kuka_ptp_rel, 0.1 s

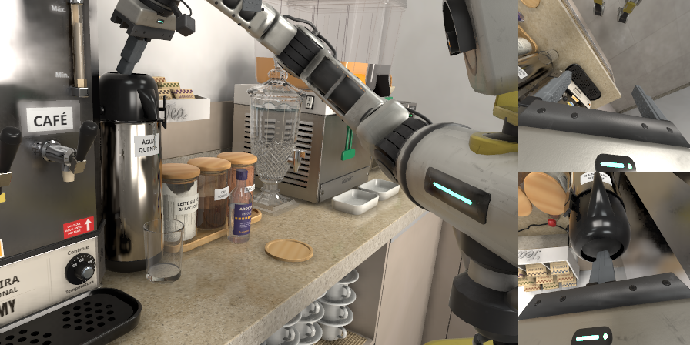R joints 138 48 -109 75 -90 98 -128, 522 -385 372, 43 -27 -86, 53 85 0, 0. L joints 154 -3 -112 50 -26 115 -125, 340 -10 459, 0 0 -100, 0 100 0, 110. Torso joints 463. Camera 400 424 393, -15 -96 -25, -99 14 6

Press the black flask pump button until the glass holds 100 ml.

R: PTP_REL {A1 -0.47, A2 0.60, A3 -0.14, A4 0.90, A5 -0.30, A6 -0.58, A7 0.43}
L: PTP_REL {A1 -0.05, A2 -0.05, A3 -0.02, A4 -0.11, A5 -0.02, A6 0.04, A7 -0.04}
